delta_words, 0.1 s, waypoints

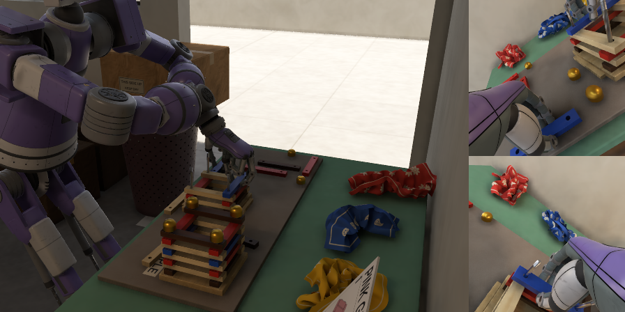R 12 545 1123, 0 100 -1, 92 0 -39, 16, tips 14 31 124, 23 62 126, 6 62 125, -10 43 56. L -42 607 1350, -1 100 0, -93 -1 37, 15, tips 15 -33 124, 24 -62 125, 7 -62 125, -10 -40 60. Base. Camera 634, 0 39 92, 100 -1 0

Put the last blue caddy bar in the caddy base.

R up 1 open 2t500500500i500501500m500501500r500499500 L up 1 close 14t502483494i498509497m499509497r500499498 B500500500
